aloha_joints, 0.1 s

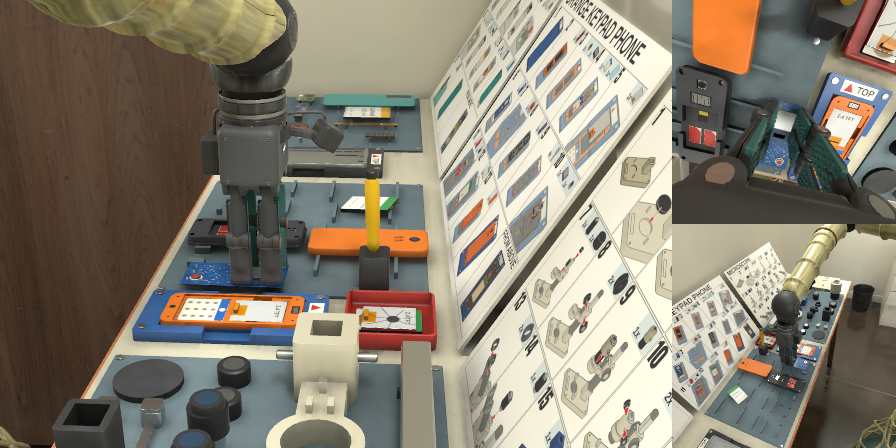R joints 93 37 68 120 -98 -71 84, 592 -62 28, 0 0 -100, -1 -100 0, 23. Torso joints 688. Base. Camera 726 -852 404, -6 92 -39, 100 7 0
[1.619, 0.644, 1.187, 2.087, -1.716, -1.247, 1.468, 0.21, 0.688, 0.000, 0.000, 0.000]

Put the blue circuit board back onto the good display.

[1.641, 0.661, 1.188, 2.099, -1.696, -1.253, 1.456, 0.17, 0.686, 0.000, 0.000, 0.000]
